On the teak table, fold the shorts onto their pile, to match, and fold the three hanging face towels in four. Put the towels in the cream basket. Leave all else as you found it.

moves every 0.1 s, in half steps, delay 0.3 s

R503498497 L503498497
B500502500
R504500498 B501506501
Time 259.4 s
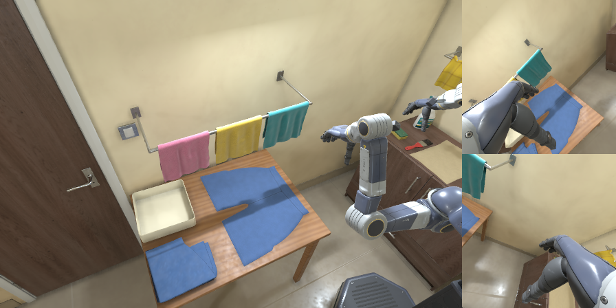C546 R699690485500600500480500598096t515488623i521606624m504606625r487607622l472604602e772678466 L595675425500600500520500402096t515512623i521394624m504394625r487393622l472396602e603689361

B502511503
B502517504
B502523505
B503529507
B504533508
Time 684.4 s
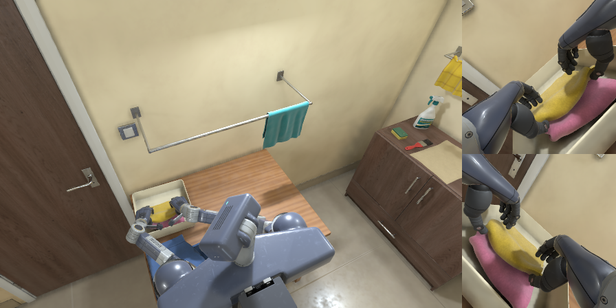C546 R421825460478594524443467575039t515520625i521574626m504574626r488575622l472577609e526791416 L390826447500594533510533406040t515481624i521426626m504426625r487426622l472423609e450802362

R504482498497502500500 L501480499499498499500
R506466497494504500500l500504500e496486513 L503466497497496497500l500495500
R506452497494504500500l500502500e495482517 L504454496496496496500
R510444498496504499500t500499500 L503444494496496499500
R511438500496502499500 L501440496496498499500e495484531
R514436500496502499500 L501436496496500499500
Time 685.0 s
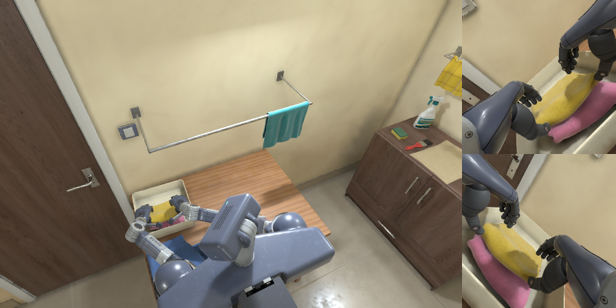C546 R421821459478595523444469576050t515514625i521579626m504579626r488580622l473582609e526789417 L390822447501595532511532406051t515486624i521420626m504420625r487419622l472418609e450801363

R516438501496500499500 L501438496496500499500
R516444501497500497500 L500442494496500499500
R516450501 L498448493
R513464501499500499500 L500462494
R510476501 L500476497
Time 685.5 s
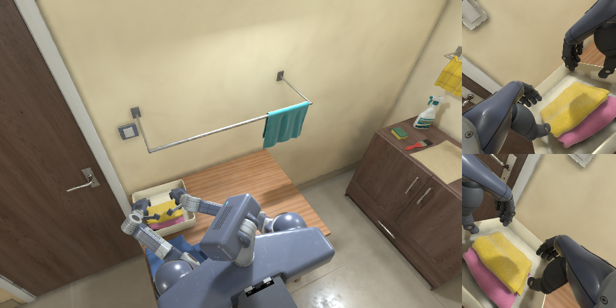C546 R424805459479596519445472579051t515514625i521580626m504580626r488581622l473583609e526786421 L390806446502596528513528405052t515487624i521420626m504420625r487419622l472417609e449797370

L501488499
hold
hold
hold
hold
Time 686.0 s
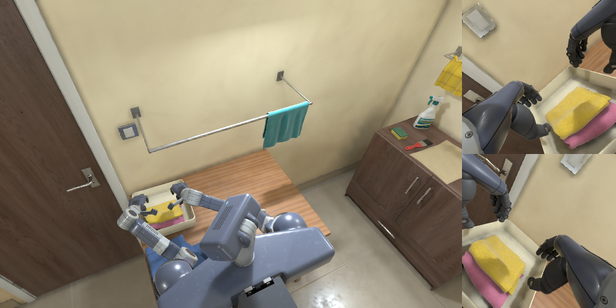C546 R427797460480596518445474579051t515514625i521580626m504580626r488581622l473583609e526783423 L389797445502596527514527405052t515487624i521420626m504420625r487419622l472417609e446794374

hold
L504498498
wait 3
B499498500
B498493500
B497485500
L506496500500500500500 B495476501
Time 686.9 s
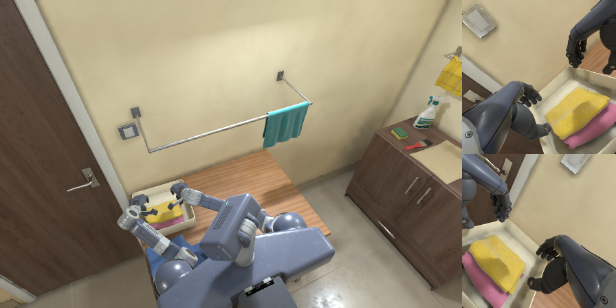C546 R427797460480596518445474579051t515514625i521580626m504580626r488581622l473583609e526783423 L390797445502596527513527405052t515487624i521420626m504420625r487419622l472417609e447794374

B493469501
B492462501
B490455500
B489449501
B488445501
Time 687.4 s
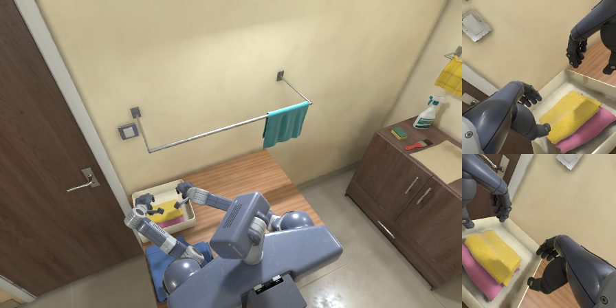C546 R436797462480596518445474579051t515514625i521580626m504580626r488581622l473583609e535784425 L399798447503596527514527405052t515487624i521420626m504420625r487419622l472417609e456794376

B487440501
B485436501
L504498498 B485434502
B485432501
B485431501
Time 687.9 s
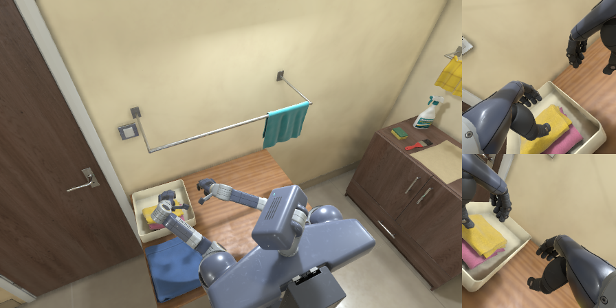C546 R464797467480596518444474579051t515514625i521580626m504580626r488581622l473583609e563783431 L427797452503596527514527405052t515487624i521420626m504420625r487419622l472417609e484794382

B485431501
B485432502
B485434502
B486437501
B487441501
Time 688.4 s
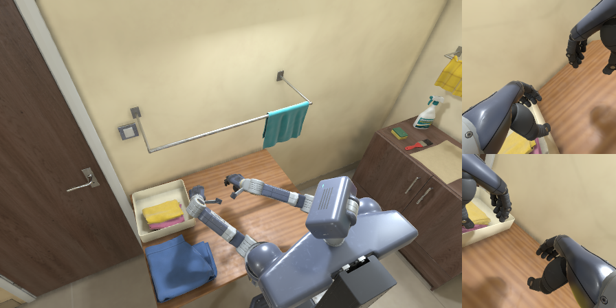C546 R501797475480596518444474579051t515514625i521580626m504580626r488581622l473583609e600783439 L464797460503596527515527405052t515487624i521420626m504420625r487419622l472417609e521794389

B488445501
B489451501
B491457501
B492464501
B493471500
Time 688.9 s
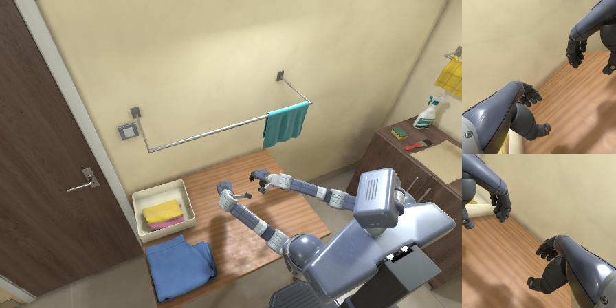C546 R534797482480596518444474578051t515514625i521580626m504580626r488581622l473583609e633783446 L497797466502596527515527405052t515487624i521420626m504420625r487419622l472417609e555794396

B495478500
B497486500
B499494500
hold
hold
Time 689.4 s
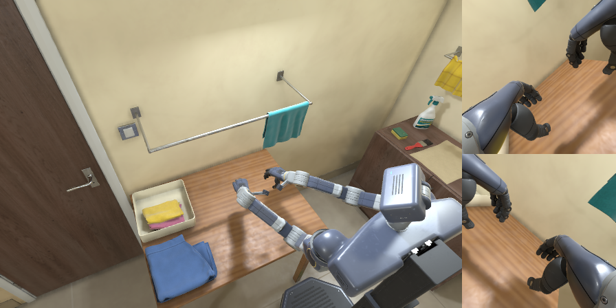C546 R553797486480596518443474578051t515514625i521580626m504580626r488581622l473583609e651783450 L516797470502596527515527405052t515487624i521420626m504420625r487419622l472417609e573794400

hold
hold
hold
hold
R501498499
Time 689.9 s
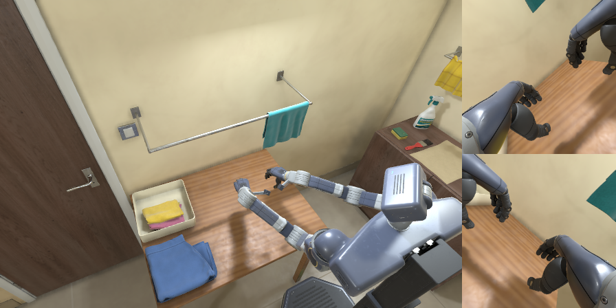C546 R553797486480596518443474578051t515514625i521580626m504580626r488581622l473583609e653783451 L516798470502596527515527405052t515487624i521420626m504420625r487419622l472417609e574794400

hold
hold
hold
R503506500e500508500 L501506499e499508501
R501522499e500522500 L501522499e499522501
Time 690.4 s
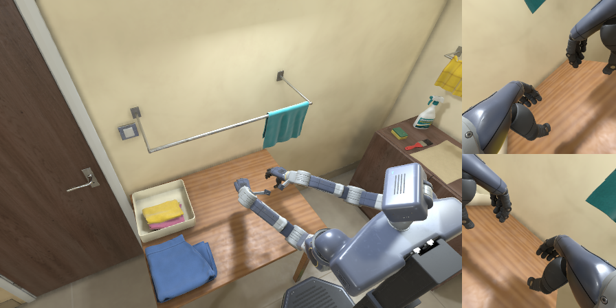C546 R553797486480596518443474578051t515514625i521580626m504580626r488581622l473583609e653783451 L516797470502596527515527405052t515487624i521420626m504420625r487419622l472417609e574794400

R501540499e500536500 L501538499e500536500
R501548499e501544499 L503548500e501544499
R503550500e501546499 L503550500e500546497
R504546498e501544499 L503546497e501544499
R503538497e500540500 L503540497e499540501
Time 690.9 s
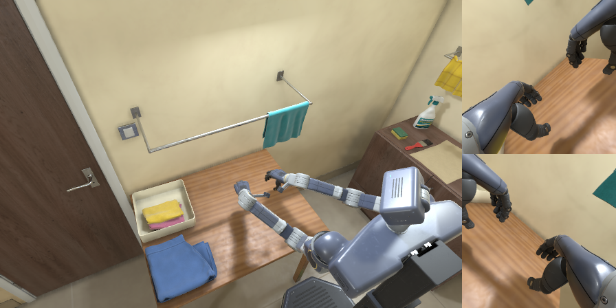C546 R553804486480596518443474578051t515514625i521580626m504580626r488581622l473583609e653788451 L516804470502596527515527405052t515487624i521420626m504420625r487419622l472417609e574799400

R501528499e497536503 L501528499e497536506
Re496522504 L501512499e496522507
hold
hold
hold
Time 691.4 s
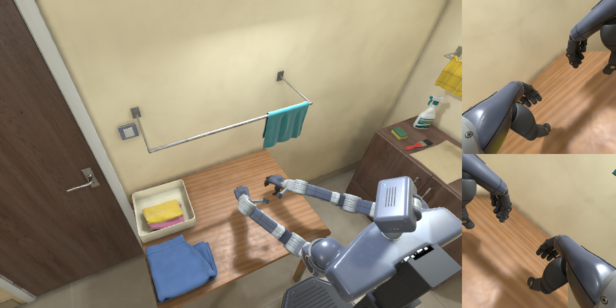C546 R554815486480596518443474578051t515514625i521580626m504580626r488581622l473583609e653800451 L516815470502596527515527405052t515487624i521420626m504420625r487419622l472417609e575810400

hold
R507498501501500501500 L506498500503498500500
R516494504504498504500 L511494503507496501500
R527488509507496510500 L521486506511494503500
R539482514512496514500 L530480509516492504500
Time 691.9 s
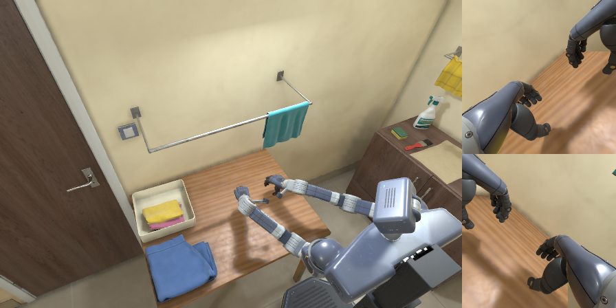C546 R554814486480596518443474578051t515514625i521580626m504580626r488581622l473583609e653800451 L517814470502596527515527405052t515487624i521420626m504420625r487419622l472417609e574811400

R551476518516496521500 L539476512523488505500
R559470522519494524500 L544472514527486506500
R560468524522494523500 L549468516529486508500
R559468525523494522500e567534467 L546468516530488506500
R557468524523494522500e560530463 L544470514530488506500
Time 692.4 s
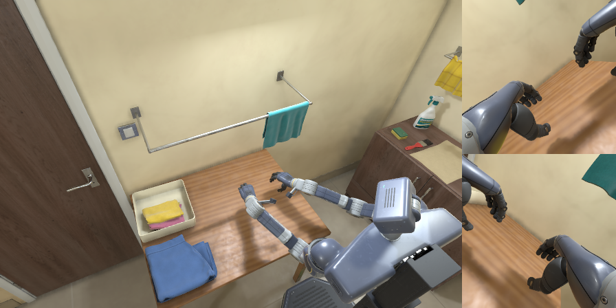C546 R563809490467590527445458573051t515514625i521580626m504580626r488581622l473583609e663807448 L523810474497591542522541412052t515487624i521420626m504420625r487419622l472417609e581815395

R553468523523496522500e553528456 L541468514531490508500
R549468521523498522500 L540468513530490509500
R544468520523498522500 L536468512530490509500
R540468519523498522500 L534468513530492509500
R536468517525498521500 L531468510531494510500
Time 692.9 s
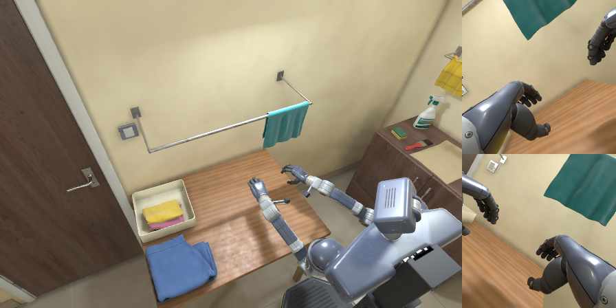C546 R577800498448574543454433558051t515514625i521580626m504580626r488581622l473583609e680816438 L535800479485575564527566430052t515487624i521420626m504420625r487419622l472417609e590822381

R532468516525500521500 L529468508531494510500
R527468515523502522500 L526470508531496510500
R523468514523502522500 L524470509531496510500
R520468514525504521500 L521468509530496512500
R517468514526504519500 L520468511530498512500
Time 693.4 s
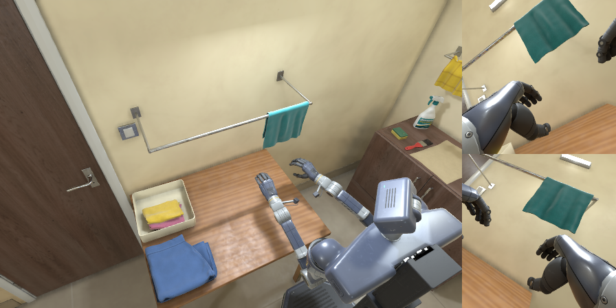C546 R587790503435550557469414540051t515514625i521580626m504580626r488581622l473583609e687821427 L543791483474552581524585453052t515487624i521420626m504420625r487419622l472417609e592825369

R516468512526504519500 L517468511530500512500
R516468512526504519500 L513468512529500513500
R515468514525506518500 L512468514529500513500
R512468517525508518500 L510468515530500515500
R509466517527508518500 L510468515529502516500
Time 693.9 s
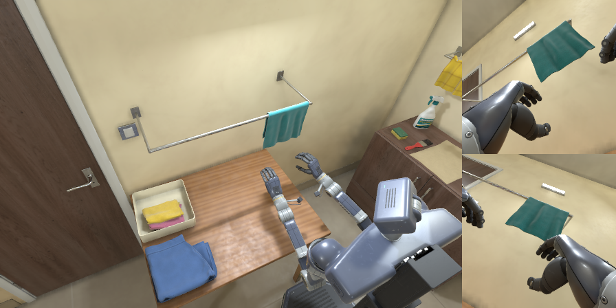C546 R592781508430523568487403519051t515514625i521580626m504580626r488581622l473583609e682824419 L548782487468525592515597479052t515487624i521420626m504420625r487419622l472417609e591826367

R507466515527508518500 L509468517529504516500
R506466514527508518500 L506468517530504518500
R503466514529508516500 L503466517529504519500
R500466514527508515500 L500468517527504518500
R497470511522508512500 L499472513522504515500
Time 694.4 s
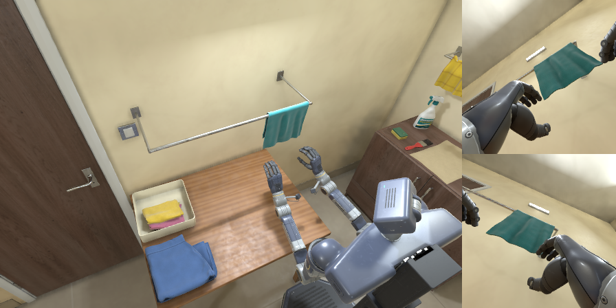C546 R594771513433494574503400495051t515514625i521580626m504580626r488581622l473583609e674824420 L550772492468494595500600506052t515487624i521420626m504420625r487419622l472417609e587825373

R497476509517506511500 L499478510517504514500
R499484504513504507500 L499484504513504510500
R499490501507504504500 L499490501507502504500
hold
R500496497 L500496497501500501500
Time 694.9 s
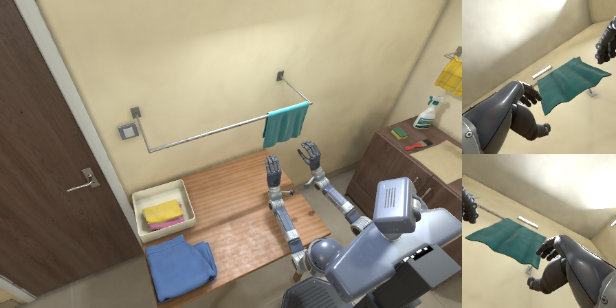C546 R594762517441470575514405473051t515514625i521580626m504580626r488581622l473583609e668821428 L550764496474470592487595527052t515487624i521420626m504420625r487419622l472417609e582821384

R500498497
hold
hold
hold
hold
R498500496 L499500499
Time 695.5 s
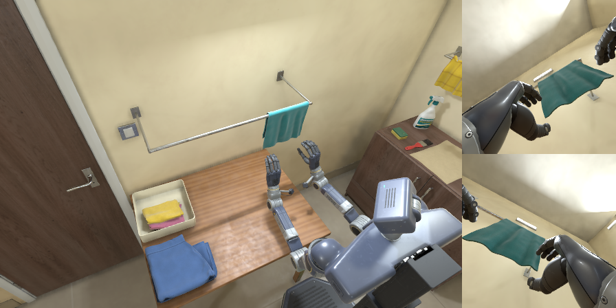C546 R594762517442468575515405472051t515514625i521580626m504580626r488581622l473583609e667820429 L550763496475468591485594529052t515487624i521420626m504420625r487419622l472417609e581820386

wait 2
R501498499
hold
R501496499503500500500 L501496499
R501492499506500503500 L501492499504500501500
R500486500509502505500 L500486503510500504500
R497480506513502507500 L497482509513502507500
R495476511516504507500 L496478516516502507500
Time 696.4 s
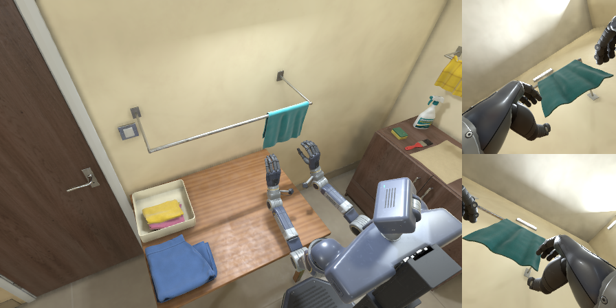C546 R594762517442468575515405471051t515514625i521580626m504580626r488581622l473583609e667820429 L550763496475468591485594529052t515487624i521420626m504420625r487419622l472417609e581820386

R495476517516504507500 L495476523517500508500
R492478523514502508500 L492478529514500508500
R488482530513502507500 L487482534513500507500
R484484534510500504500 L485484536510500504500
R485482536506500503500 L483482536506500503500
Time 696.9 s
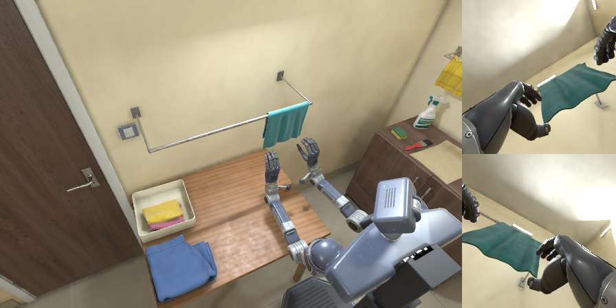C546 R593756519446456572519411460051t515514625i521580626m504580626r488581622l473583609e663816436 L549758500478455587480589541052t515487624i521420626m504420625r487419622l472417609e579815395

R488482527504500501500 L487482529
R492484514 L493484516
R496488504 L499488504
R500492500
hold
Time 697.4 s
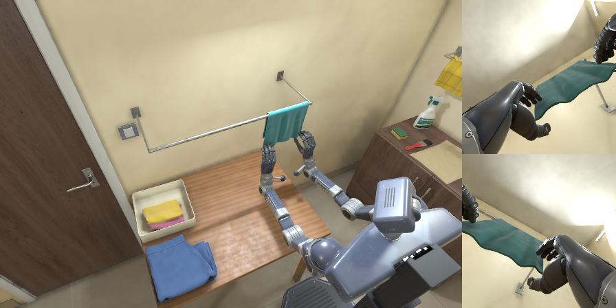C546 R590752529448448568523415452051t515514625i521580626m504580626r488581622l473583609e656806447 L545753509479448583477585548052t515487624i521420626m504420625r487419622l472417609e573804408

hold
hold
Rt500505500i500495500m500494500r500495500l500494500 Lt500493500i500505500m500505500r500505500l500506500
hold
Rt500505500i500494500m500494500r500495500l500494500 Li500505500m500505500r500505500l500505500
Rt500504500i500494500m500494500r500495500l500494500 Lt500496500i500506500m500505500r500506500l500506500
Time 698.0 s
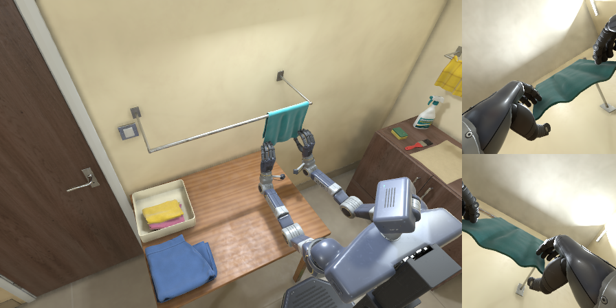C546 R589750530448448568523415452051t515514625i521580626m504580626r488581622l473583609e656805448 L545752510480448583477585547052t515487624i521420626m504420625r487419622l472417609e572803409

Rt500504500i500493500m500494500r500495500l500494500 Lt500496500i500506500m500505500r500506500
Rt500504500i500493500m500494500r500495500l500495500 Lt500496500i500506500m500505500r500506500l500505500
Rt500505500i500493500m500494500r500495500l500495500 Lt500496500i500506500m500505500r500506500l500505500
Rt500505500i500493500m500494500r500495500l500495500 Lt500496500i500506500m500505500r500506500l500505500
Rt500505500i500493500m500494500r500495500l500495500 Lt500496500i500506500m500505500r500506500l500505500
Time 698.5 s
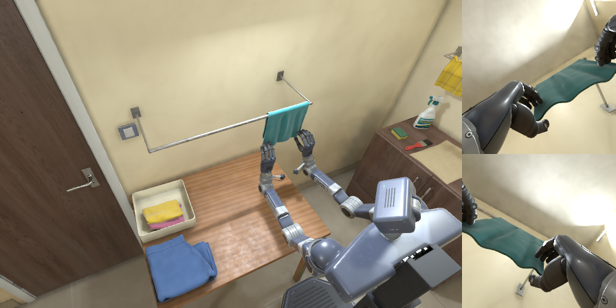C546 R589750530448448568522415452035t515520625i521570626m504570626r488572622l473572609e656805448 L545752510479448583477585547035t515478624i521429626m504428625r487428622l472427609e572803409

Rt500505500i500493500m500494500r500495500l500495500 Lt500495500i500506500m500505500r500506500l500505500
Rt500506500i500493500m500494500r500495500l500495500 Lt500495500i500506500m500505500r500506500l501505500
Rt500506499i500493499m500494499r500495500l500495500 Lt500495500i500506500m500505500r500506500l501505500
Rt500506499i500492499m500494499r500495500l500495500 Lt500495500i500507500m500505500r500506500l500505500
Rt500505500i500493499m500494500r500495500l500495500 Lt500495500i500507500m500505500r500506500l500505500
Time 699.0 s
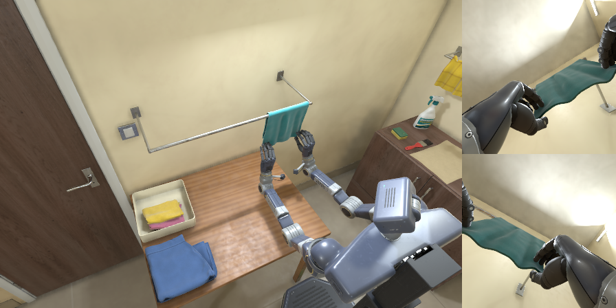C546 R589750530448448568522415452018t515527625i521559626m504560626r488565622l472565609e656805448 L545752510479448583477585547020t515472625i521438626m504436625r487437622l472435609e572803409

Ri500495499m500495500r500495500l500495500 Lt500495500i500507499m500505500r500506499l500505500
Rt500504500i500495499m500495500r500494500l500495500 Lt500495500i500508498m500505500r501506499l500505500
Rt500507500m500494500r500494500l500495500 Lt500494500m500505500r501506500l500505500
Rt500508499m500495499r500494500l501495500 Lt500493499m500505499l500505500
Rt500512497i500494498m501496498r500494500l501495500 Lt500497499i500503499m500506499l500505500
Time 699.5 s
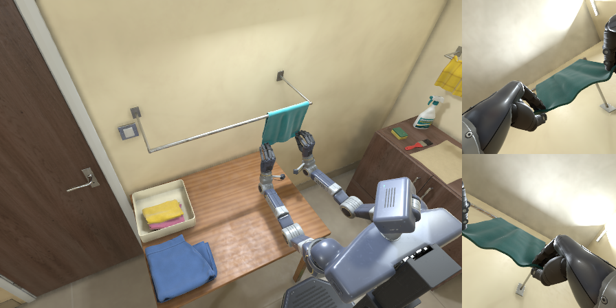C546 R589750530448448568522415452003t515534625i521551626m504552626r488557622l472557609e656805448 L545752510479448583477585547004t515465625i521448626m504444625r487447622l472443609e572803409

Rt502527490i498486494m501491495 Lm500506499
Rt504539481i497479490m502487493 Lt500494498m500502499
Rt505542478i495479489m501485492 Lt501479493i498509496m500503497
Lt503465486i498516493m501507496
Lt505457478i497522489m501510494
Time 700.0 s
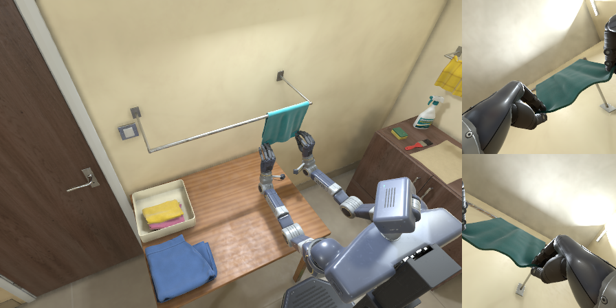C546 R589750530448448568522415452000t516535626i524549625m504551627r488548622l473549609e656805448 L545752510479448583477585547002t515466626i522450626m504449626r488453622l472450609e572803409

Rt506539479i497479489
hold
hold
Lm500511494
Lt505458478
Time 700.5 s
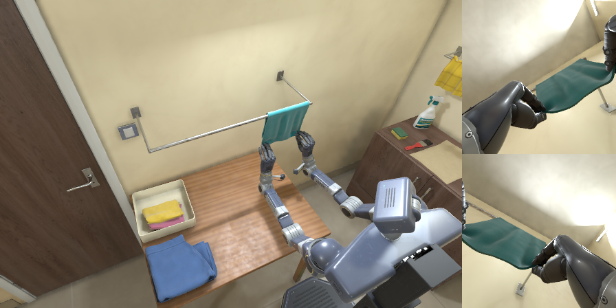C546 R589750530448448568522415452000t514537625i521549625m506550627r488547622l473548609e656805448 L545752510480448583477585547000t515464625i521449626m505448625r488453622l472451609e572803409

L501496496
hold
Lm503511494
hold
hold
